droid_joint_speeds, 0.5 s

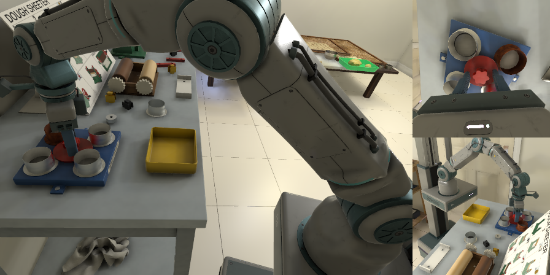R joints -10 46 -26 71 21 68 124, 680 -44 47, 0 1 -100, 63 -78 -1, 52. Torso joints 402. Base. Camera 323 329 438, 10 -79 -61, -97 -21 11

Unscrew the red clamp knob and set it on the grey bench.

[-0.14, 0.07, -0.27, 0.00, 0.22, 0.05, 1.20, 0.89, 0.000, 0.000, 0.000, 0.000]
